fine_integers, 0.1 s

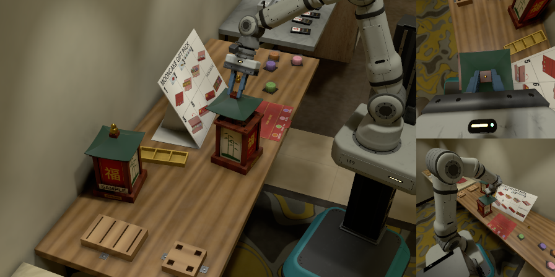R 290 -442 260, 49 4 -87, 7 -100 -1, 25. Base. Camera 1570 300 1242, -65 -43 -62, -56 83 1
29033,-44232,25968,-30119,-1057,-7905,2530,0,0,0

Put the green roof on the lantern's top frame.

30747,-41765,25576,-30094,-1109,-7914,0,17,0,0
